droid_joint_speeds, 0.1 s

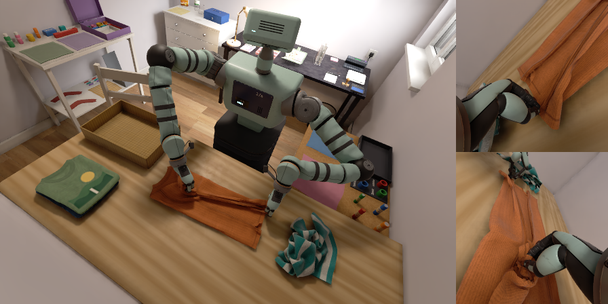R joints 120 36 -137 98 33 6 83, 503 -43 30, 0 0 -100, 47 88 0, 0, tips 12 36 102, 17 46 104, 4 46 104. L joints 32 72 -35 132 77 -101 103, 405 275 23, -14 -2 -99, -97 -18 14, 0, tips 13 -38 102, 17 -44 104, 4 -46 104. Torso joints 267. Base. Camera 873 245 794, -62 -24 -75, -49 86 12

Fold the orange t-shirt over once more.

[0.00, 0.00, 0.00, 0.00, 0.00, 0.00, 0.00, 1.00, 0.000, -0.020, 0.010, 0.001, 0.015, 0.006, -0.001, 0.013, 0.005, 0.00, 0.00, 0.00, 0.00, 0.00, 0.00, 0.00, 1.00, -0.005, 0.085, 0.030, 0.001, -0.060, 0.020, 0.000, -0.040, 0.010, 0.000, 0.000, 0.000, 0.00]
